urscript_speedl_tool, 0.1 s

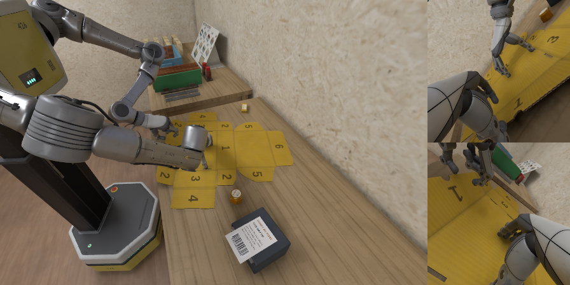R -74 599 587, 11 99 5, 2 -5 100, 104, tips 9 -11 132, 25 108 136, 7 113 135, -11 113 131. L -234 568 677, 22 94 25, -97 24 -4, 22, tips 15 -24 122, 17 -77 124, 6 -47 80, -11 -43 72. Base. Camera 614, -4 67 74, 100 6 0

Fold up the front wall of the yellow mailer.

speedl(in_tool([0.000, 0.000, 0.000, 0.00, 0.00, 0.00]), a=5) # right
rq_move(34) # right
set_thumb([0.000, 0.000, 0.000]) # right
set_index([0.000, 0.000, 0.000]) # right
set_middle([0.000, 0.000, 0.000]) # right
set_ring([0.000, 0.000, 0.000]) # right
speedl(in_tool([0.001, -0.009, -0.004, 0.00, 0.00, 0.00]), a=5) # left
rq_move(237) # left
set_thumb([0.000, 0.000, 0.000]) # left
set_index([0.000, 0.000, 0.000]) # left
set_middle([0.000, 0.000, 0.000]) # left
set_ring([0.000, 0.000, 0.000]) # left
set_base([0.000, 0.000, 0.00])
